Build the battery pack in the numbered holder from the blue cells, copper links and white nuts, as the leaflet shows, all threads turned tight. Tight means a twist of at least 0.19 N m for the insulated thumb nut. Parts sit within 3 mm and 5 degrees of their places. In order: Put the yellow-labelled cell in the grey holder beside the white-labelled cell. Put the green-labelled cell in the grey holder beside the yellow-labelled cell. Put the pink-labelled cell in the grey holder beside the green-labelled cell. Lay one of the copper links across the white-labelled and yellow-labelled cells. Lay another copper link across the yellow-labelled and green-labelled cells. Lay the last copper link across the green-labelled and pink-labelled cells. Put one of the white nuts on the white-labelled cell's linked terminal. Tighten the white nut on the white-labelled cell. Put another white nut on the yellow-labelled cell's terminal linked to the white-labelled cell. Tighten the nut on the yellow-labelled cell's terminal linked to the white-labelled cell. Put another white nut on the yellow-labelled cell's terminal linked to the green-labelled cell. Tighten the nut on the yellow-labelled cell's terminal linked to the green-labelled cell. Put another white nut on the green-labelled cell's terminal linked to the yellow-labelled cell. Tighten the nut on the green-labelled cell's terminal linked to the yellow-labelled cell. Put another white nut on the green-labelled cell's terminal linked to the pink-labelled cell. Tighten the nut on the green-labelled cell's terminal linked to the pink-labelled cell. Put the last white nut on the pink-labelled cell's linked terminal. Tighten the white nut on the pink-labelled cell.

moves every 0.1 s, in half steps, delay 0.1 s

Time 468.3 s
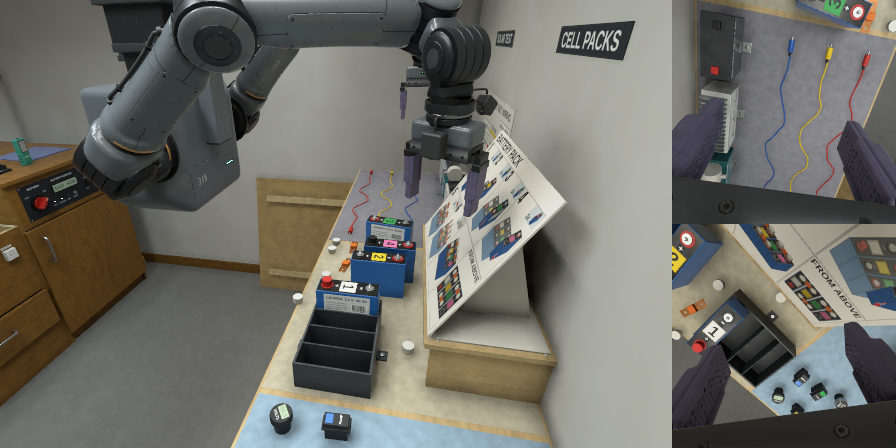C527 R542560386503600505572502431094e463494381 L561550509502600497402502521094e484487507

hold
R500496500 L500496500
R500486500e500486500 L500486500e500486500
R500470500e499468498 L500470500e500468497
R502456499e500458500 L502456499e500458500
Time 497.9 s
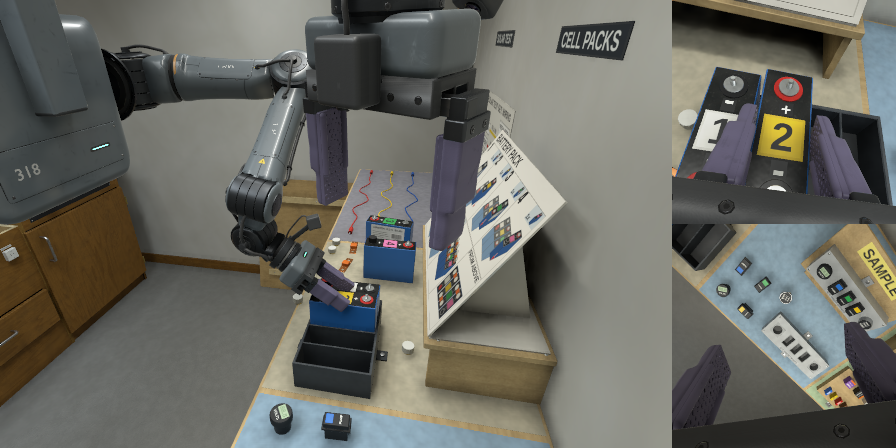C527 R509530312503600505572502431094e431464308 L506612392580558483480500402045e481519452

L501498502500500500500
hold
hold
hold
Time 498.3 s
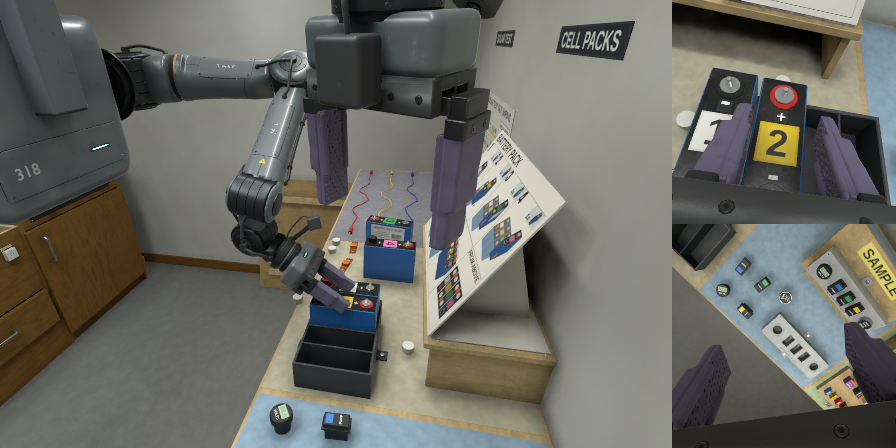C527 R509530312503600505572502431094e430464308 L506612392580558483480500402053e481518452

hold
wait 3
L497500500
hold
hold
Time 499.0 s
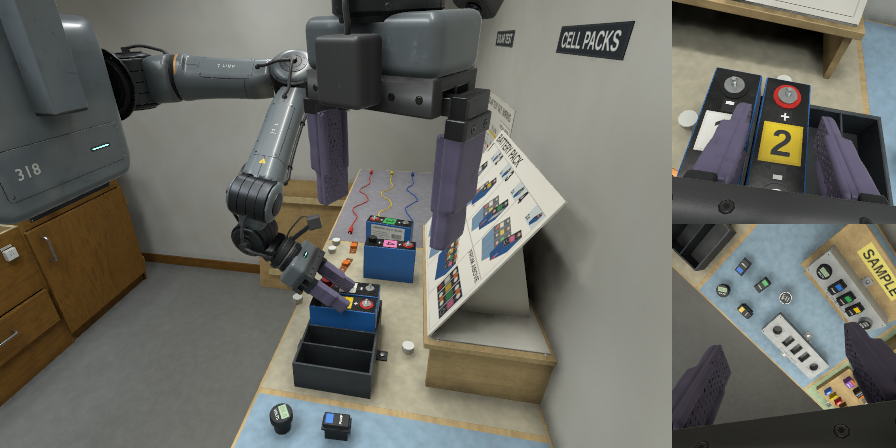C527 R509530312503600505572502431094e431464308 L506612392580558483480500402053e481519452

hold
L502484509
L508470522500502500504
L521468552e496444562
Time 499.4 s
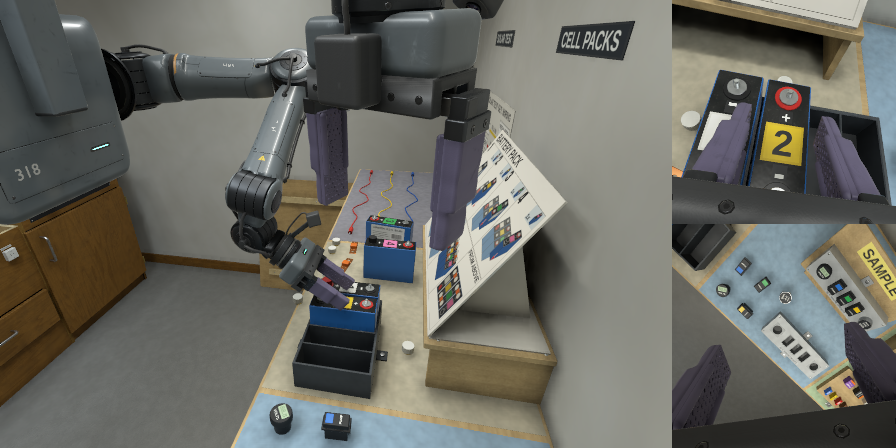C527 R509530312503600505572502431094e430464308 L506609394580558483479500402053e481515455

L530478573500504500500e490436593
L531486577500504500500e483434585
L528492570500504500500e479446573
L527494566500504500500e469486609
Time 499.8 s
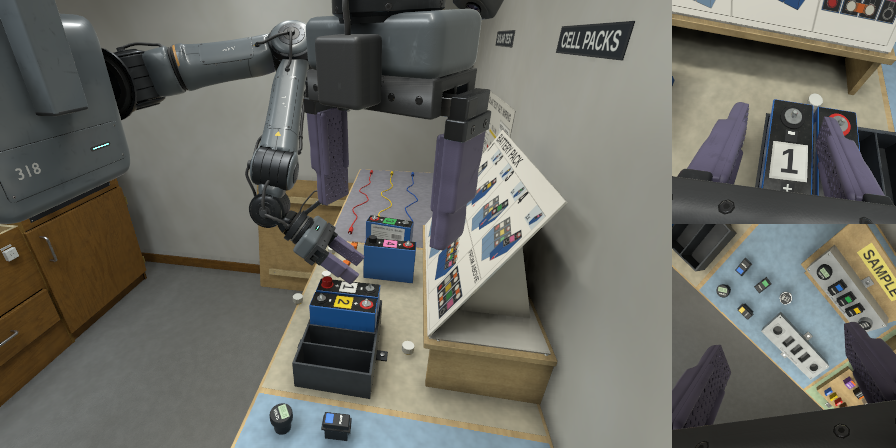C527 R509530312503600506572502431094e431464308 L512606408580558481477500403057e478505469

L527496568500504500500e455532649
L529496574499506498500e443544646
L533498579e437538622
L536500587499506498500e429532610
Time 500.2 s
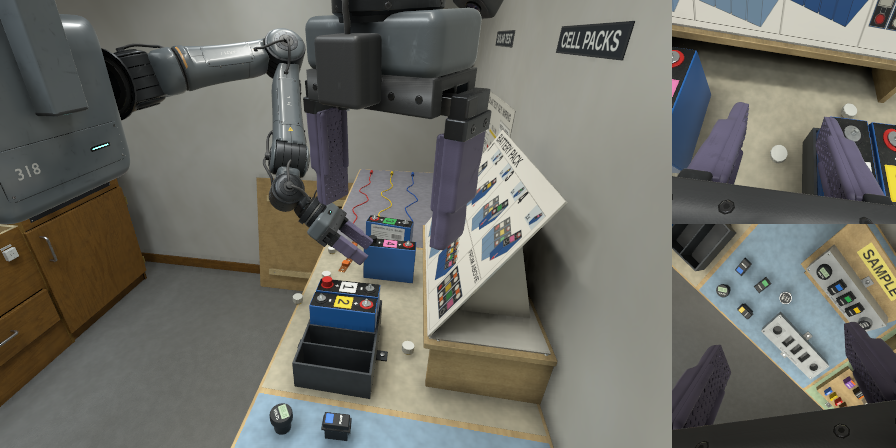C527 R509530312503600506572502431094e431464308 L518605424579558479474500403057e469508496

L538500592499506498500e420534602
L539500597499506498500e413540593
L539500597499506498500e414540579
L539500597500506497500e421536561
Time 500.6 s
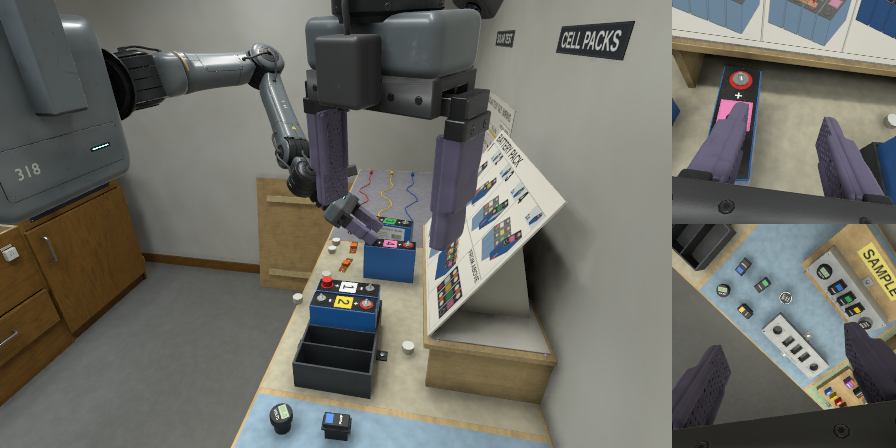C527 R509530312503600506572502431094e431464308 L526605445578557475470499405057e452516518

L536502597500506497500e429528546
L538502595499506498500e442520533
L539504597499504498500e455516523
L538508595500504500500
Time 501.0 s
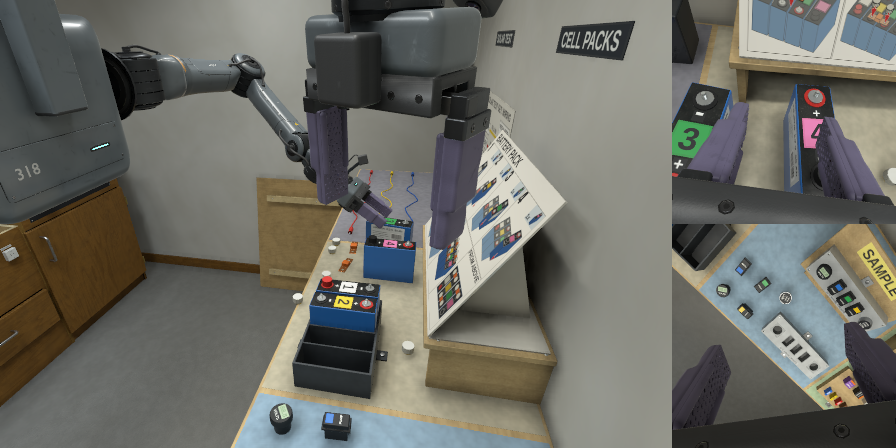C527 R509530312503600505572502431094e431464308 L534605466578555472466500406057e436522529

L532510582500504500500
L525510557499504498500
L512512534
L506506513
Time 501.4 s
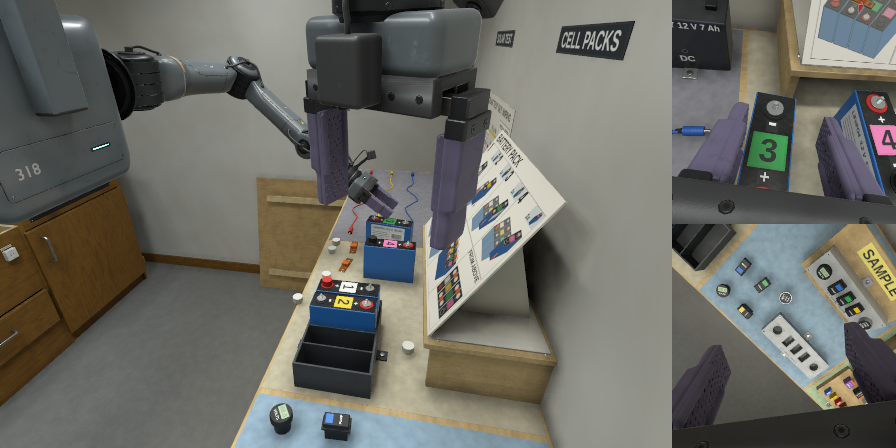C527 R509530312503600505572502431094e431464308 L540608482578555469463500407057e432524531

L502502503
hold
hold
L499518498
L499534498503500500500
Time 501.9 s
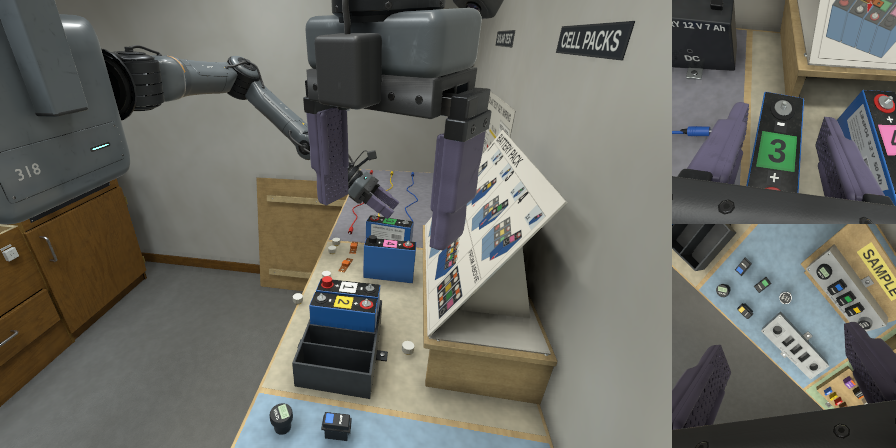C527 R509530312503600505572502431094e431464308 L540608483578555469463500407057e432524531

L500540497
L502532499
L500520500
hold
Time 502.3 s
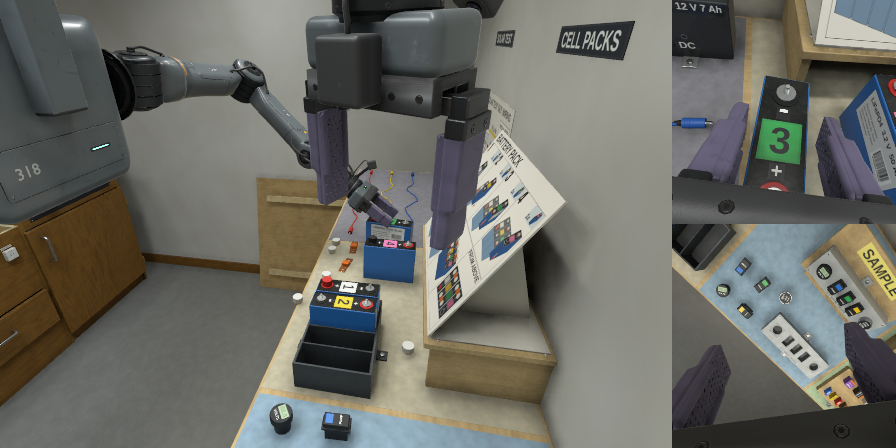C527 R509530312503600505572502431094e431464308 L540616482578555470463501407057e436526529

hold
L500498500500500500477
hold
L500500500
hold
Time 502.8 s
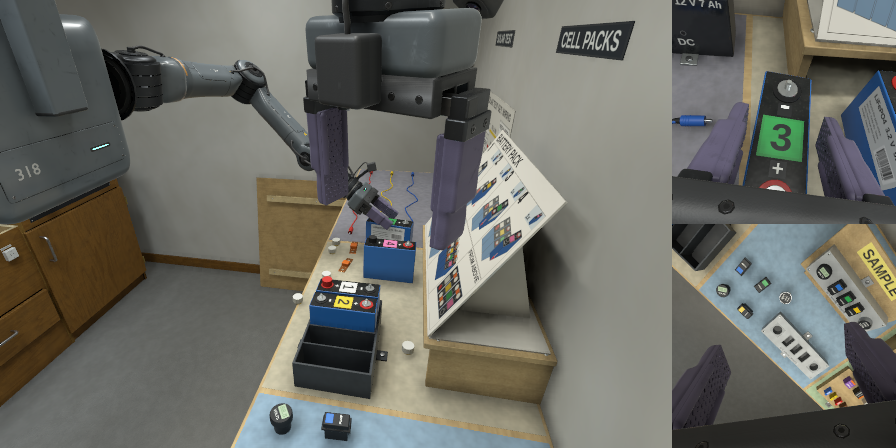C527 R509530312503600505572502431094e431464308 L540616482578555470463501407057e437526529

hold
hold
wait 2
L500472500
L500440500
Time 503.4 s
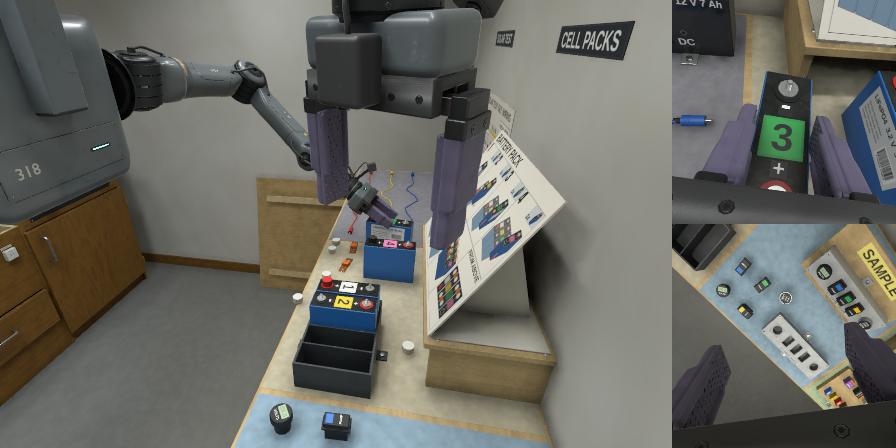C527 R509530312503600505572502431094e431464308 L540617483578555470463500407045e437526529

L508398501
L510378497
L500372484
L493378469498498494500
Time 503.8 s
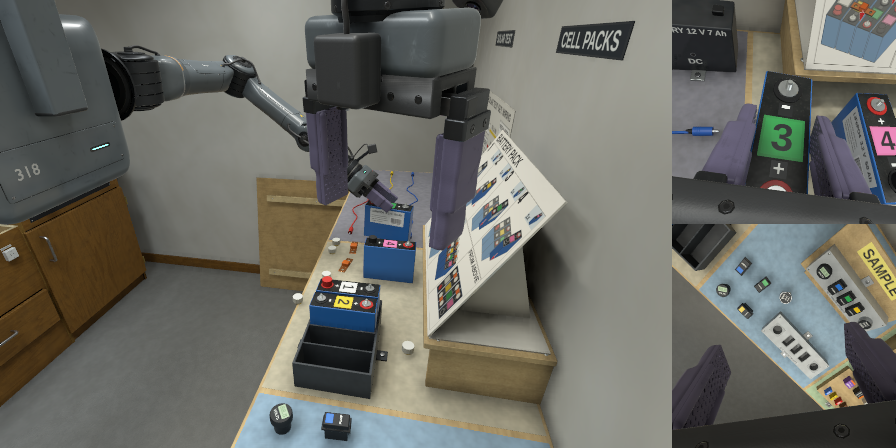C527 R509530312503600505572502431094e431464308 L540601482576557470463501407045e428522533

L487402442
L477432416496496495500
L468458400
L466472397498496497500
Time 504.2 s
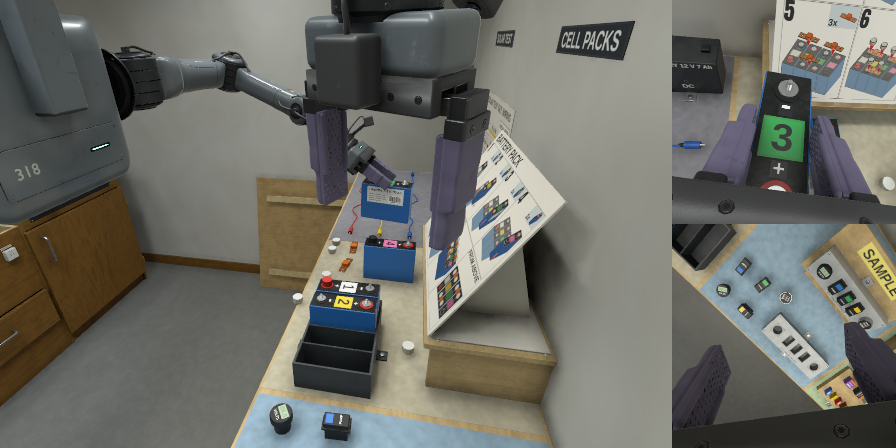C527 R509530312503600505572502431094e431464308 L535583471577557472465501406045e424520535

L466480397498496497500
L463482396498496497500e556490473
L463484396499496498500
L463482396499496498500
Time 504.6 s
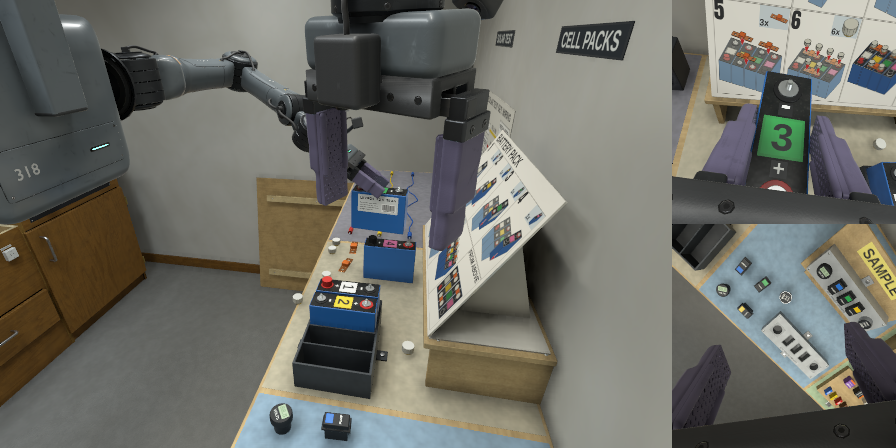C527 R509530312503600505572502431094e431464308 L527580448579556474469500405045e434519530

L463484396499496498500
L462486398499496498500
L462486398500496500500e601482399
L462486398500496500500e602482372
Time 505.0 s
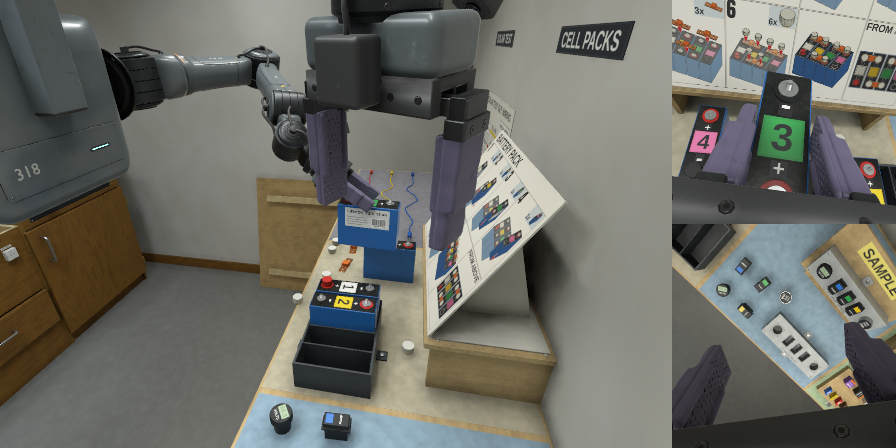C527 R509530312503600505572502431094e431464308 L519578426580556477472501404045e453517517

L464484398499496498500e599486352
L464486398499494498500e585486327
Re498498501 L465486402e560448319
L469488410499496498500e527398317
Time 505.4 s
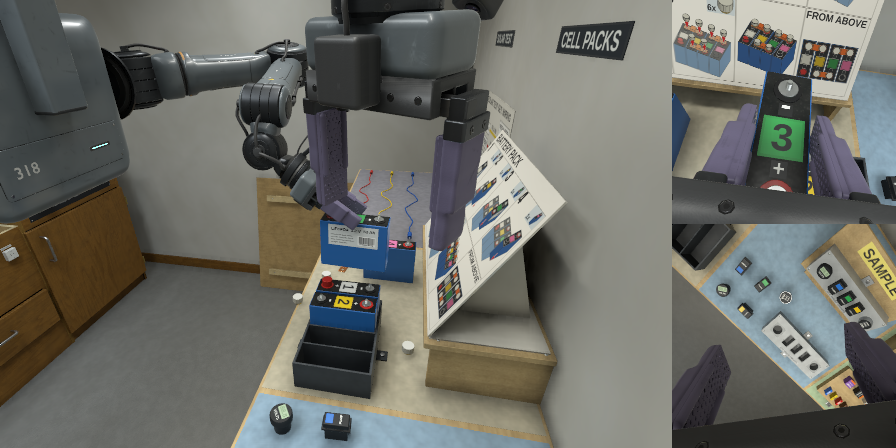C527 R509530312503600505572502431094e431463307 L511576403580556480476501403045e475513485

L472500427500494497500e500396324
L474512426e484430339
L477542439502496499500e476466358
L485564466e474484388
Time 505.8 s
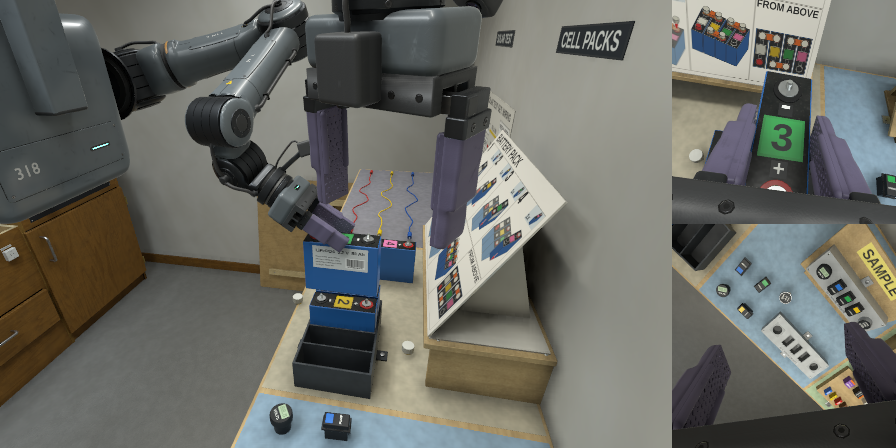C527 R509530312503600505572502431094e431464308 L504577385581555482478500402045e477495448

L497570490e477494416
L500562503e486514444
L500552503e497528471
L500544503e503536485
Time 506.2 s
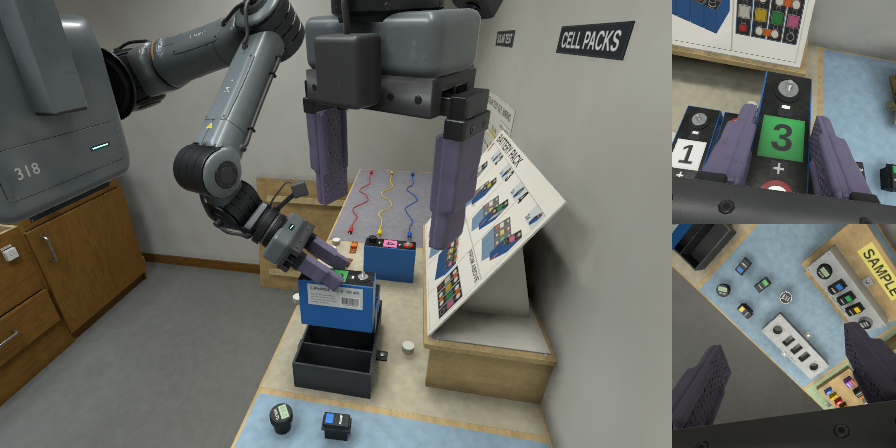C527 R509530312503600505572502431094e431464308 L503592380582555483479501402045e473495428

L500530503e502526490
L500510500e501512494
L501498502e499504496
Le499498498
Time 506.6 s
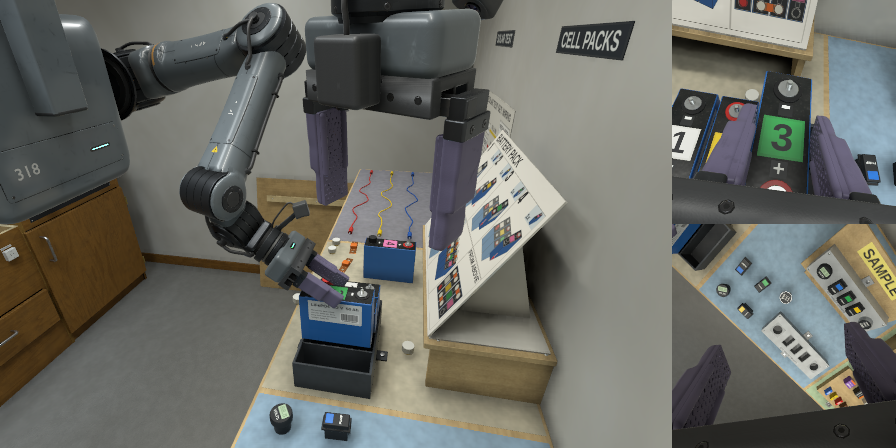C527 R509530312503600505572502431094e431464308 L502600380581556483479501402045e474501426

hold
L500494500499500498500
hold
hold
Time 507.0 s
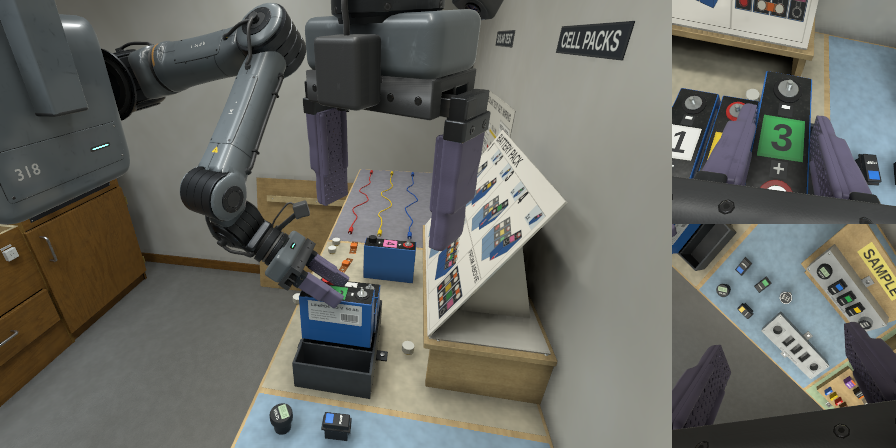C527 R509530312503600505572502431094e431464308 L502600380581556483479500402045e474501426

hold
L503494500
L504492499
hold
hold
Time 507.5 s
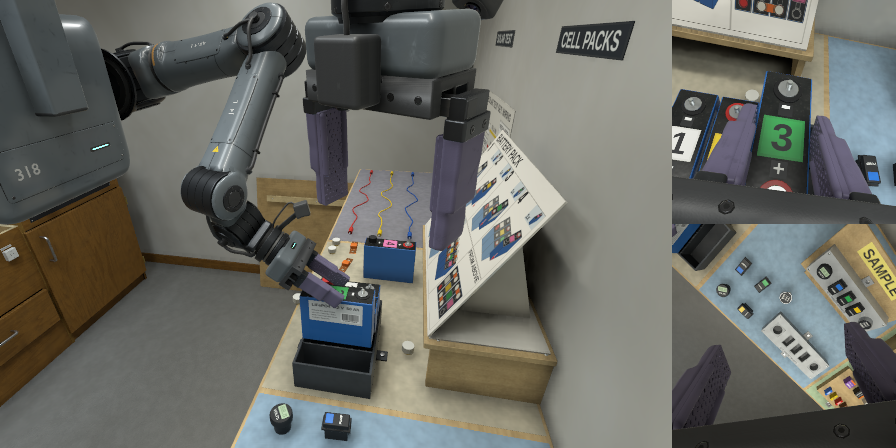C527 R509530312503600505572502431094e430464308 L503600380581556483479500402045e474501426

hold
L501496502
L503498500
L503500500499500498500
L500502500
L500506500
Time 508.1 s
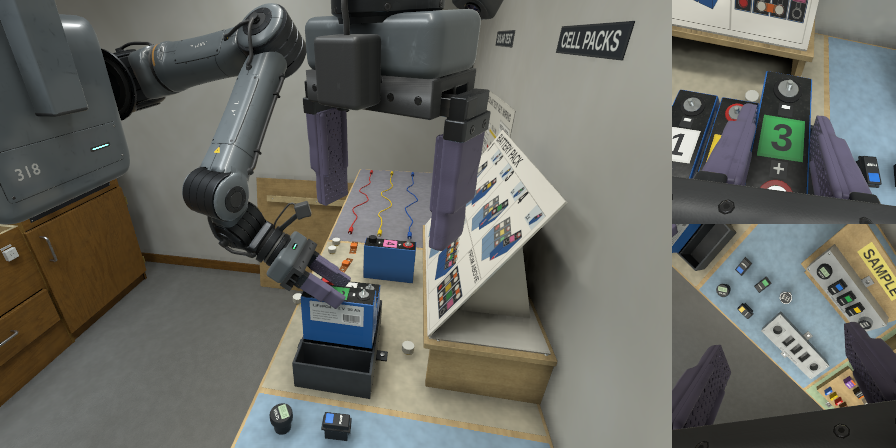C527 R509530312503600505572502431094e431464308 L503600380581555483479500402045e474501426

L500506500
L500504500
L500504500
L500504500
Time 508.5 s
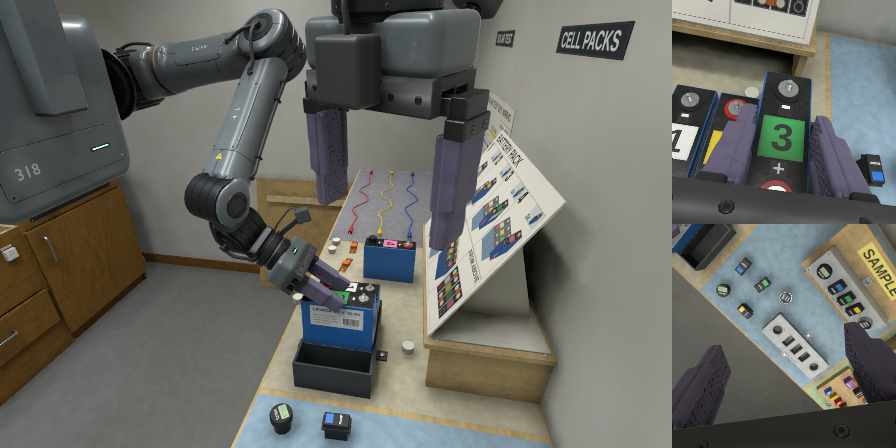C527 R509530312503600505572502431094e431464308 L503603380581555483479500402045e474503426

L500506500
L500506500
L500506500
L500504500
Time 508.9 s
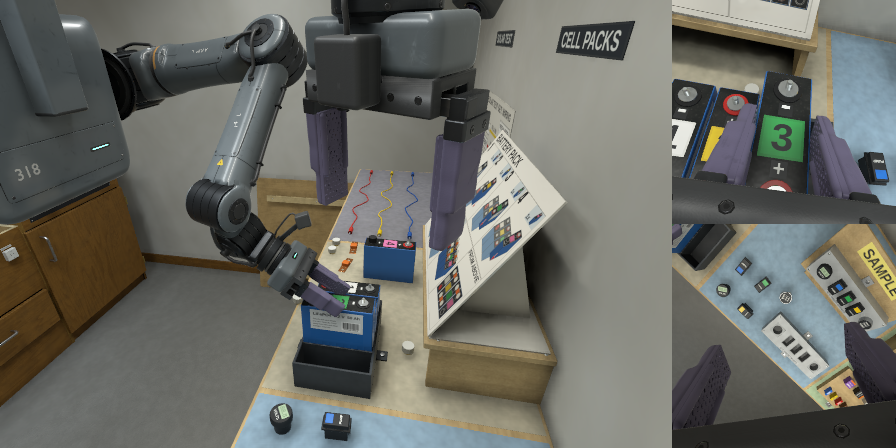C527 R509530312503600505572502431094e431464308 L503605380582555483479500402045e474505425

L500504500
L502506499
L502506499e504516502
L500504500e507520509
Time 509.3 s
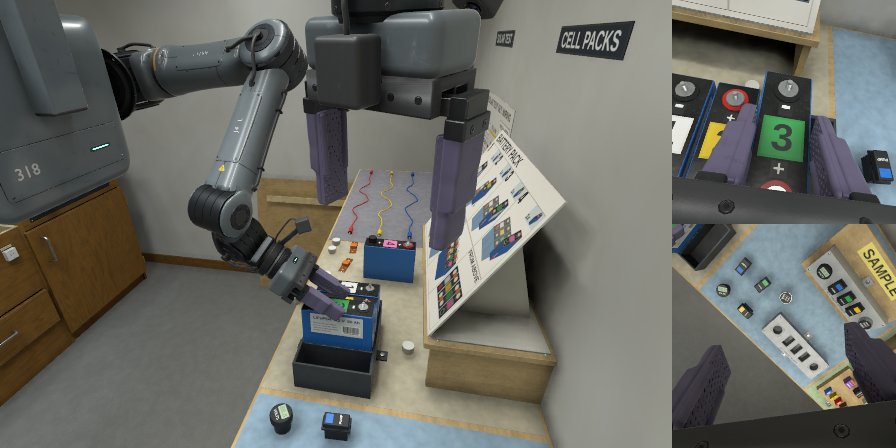C527 R509530312503600505572502431094e431464308 L503608380581555483479500402045e474507425

L500504500e507516515
L500506500e503512510
L500506500e501512502
L500506500e501512504
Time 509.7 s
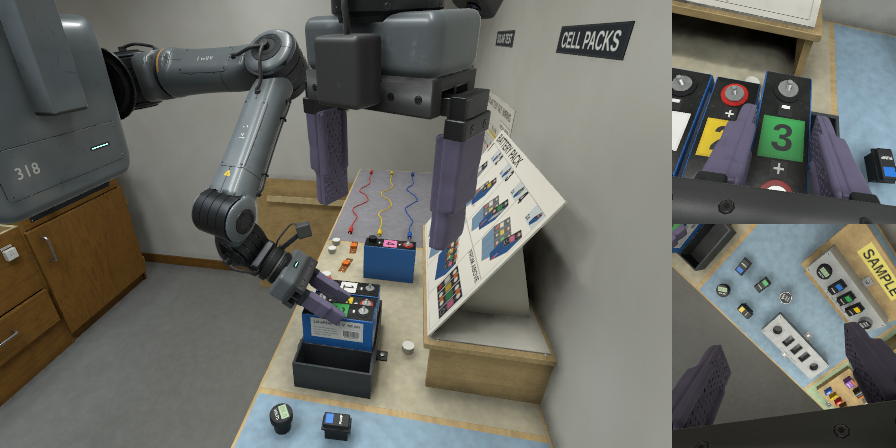C527 R509530312503600505572502431094e430464308 L503610380581555483479500402045e476511427

L500506500e503514507
L500502500e503512510
hold
hold
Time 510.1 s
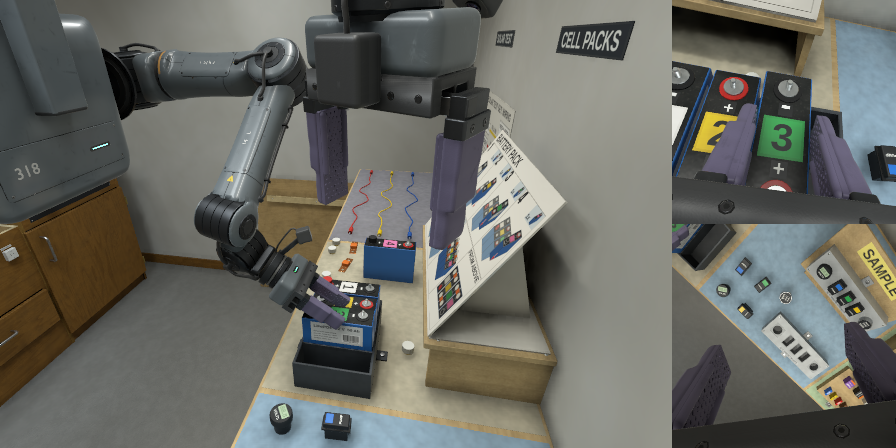C527 R509530312503600505572502431094e430464308 L503612380582555483479500402045e476514428

hold
L503500500500500500510
L503500500500500500508
hold
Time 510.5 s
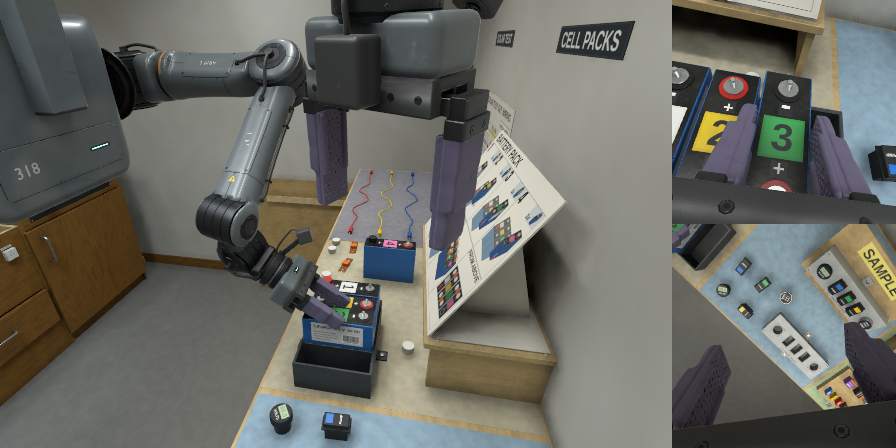C527 R509530312503600505572502431094e430464308 L503612380581555483479500402047e476514429

hold
hold
hold
hold
hold
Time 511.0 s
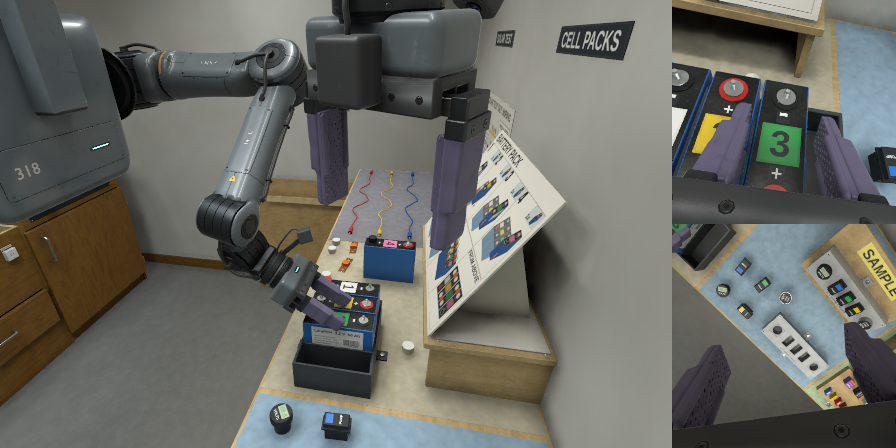C527 R509530312503600505572502431094e431464308 L503612380582555483479500402053e476514429

hold
hold
hold
L497500500
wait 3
L503478507500500500504
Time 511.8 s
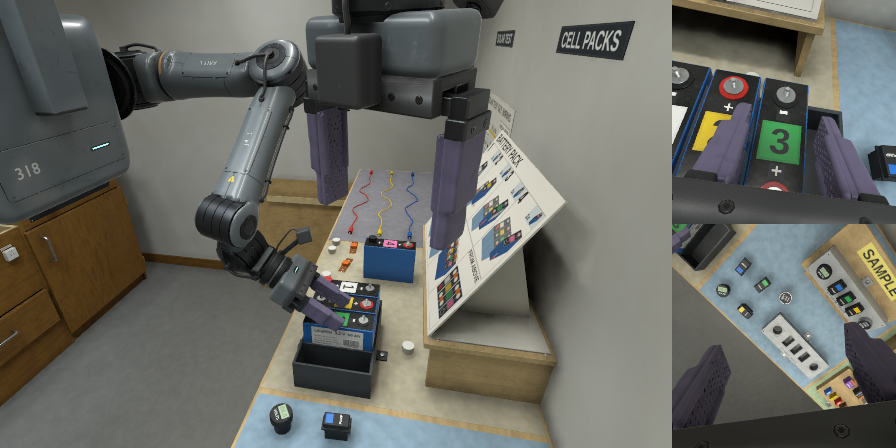C527 R509530312503600505572502431094e431464308 L503612380581555483479500402053e476514429

L509458521
L526458551e514458566
L538470577e518466616
L547484593500502500500e517474646
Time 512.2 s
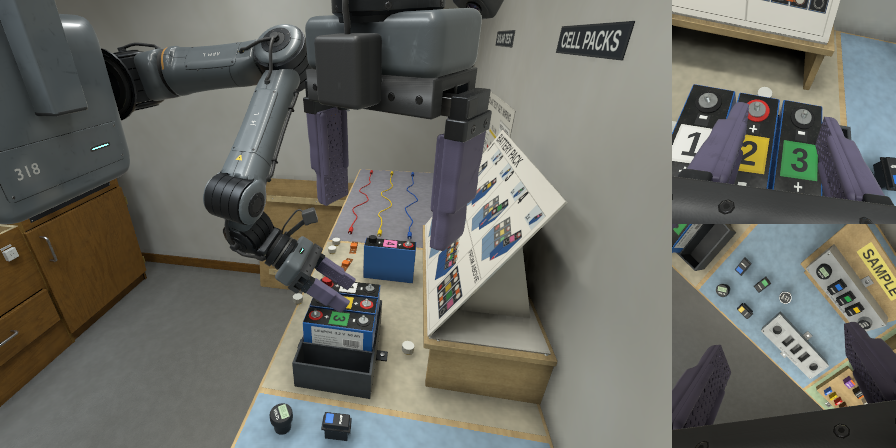C527 R509530312503600505572502431094e430464308 L507605388581555483479500402057e478508436

L546494596e502466637
L542502587e490460606
L537504578e484478602
L537506575e475518638
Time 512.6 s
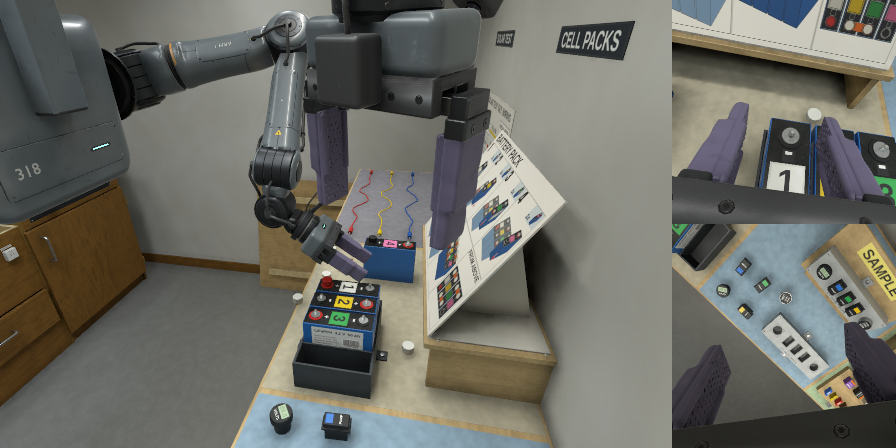C527 R509530312503600505572502431094e430464308 L516604408581555482479500402057e478501464

L538508580e461550659
L540508586e450548642
L544508590e444540616
L549508594e440536602
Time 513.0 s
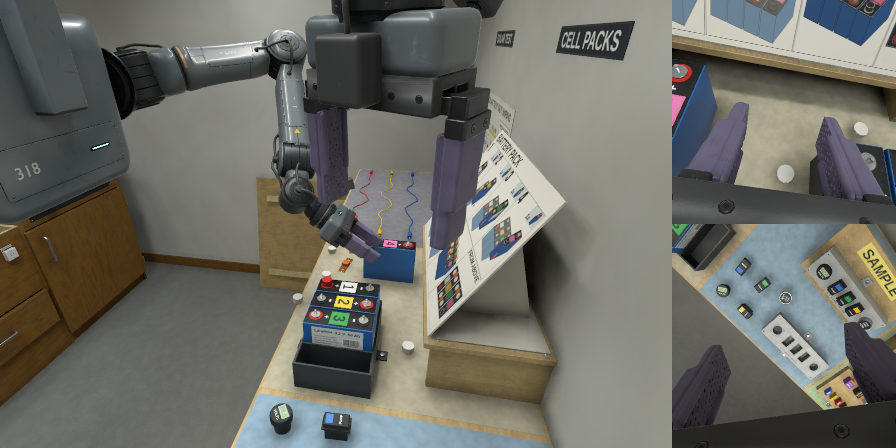C527 R509530312503600505572502431094e431464308 L526606429581556483479500402057e467510500

L548510595499502498500e436542592
L544508590e438540576
L533508573500502500500e451530554
L524504550e465518533
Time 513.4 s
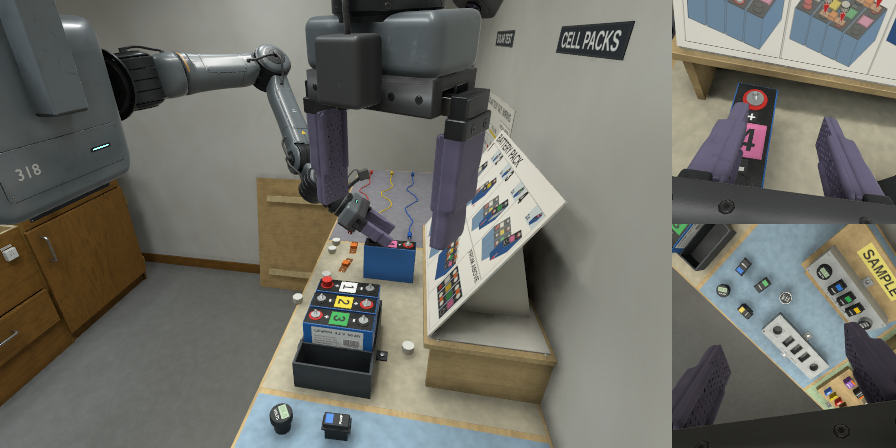C527 R509530312503600506572502431094e431464308 L534608446581555482478500402057e457517514

L513502526e483512517
L503502507
hold
hold
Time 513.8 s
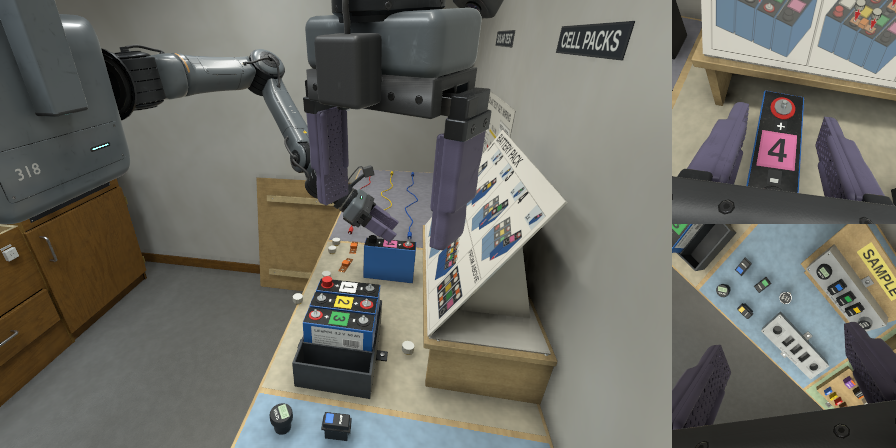C527 R509530312503600505572502431094e431464308 L536608451581555481478500403057e452520518

L502518499e503512495
L500534497502500499500e507528492
L500538497e507534492
L500532500e500530497
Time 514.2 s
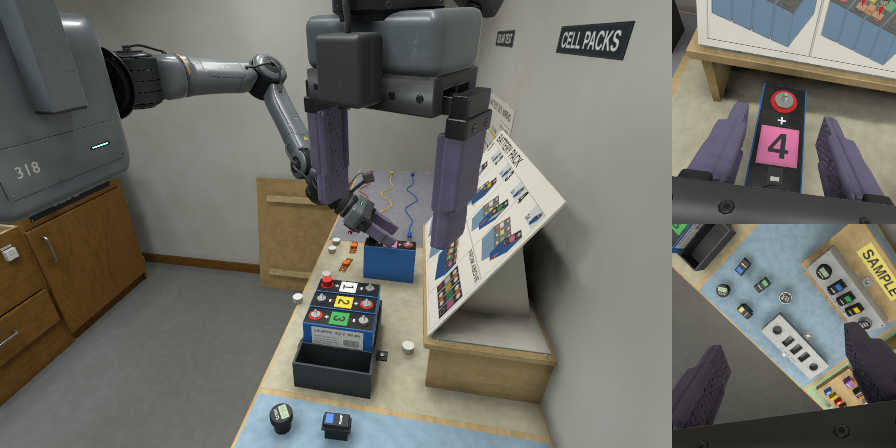C527 R509530312503600505572502431094e431464308 L536613451581555481478500403057e453523517

L500516500e499518498
hold
hold
L500502500500500500477
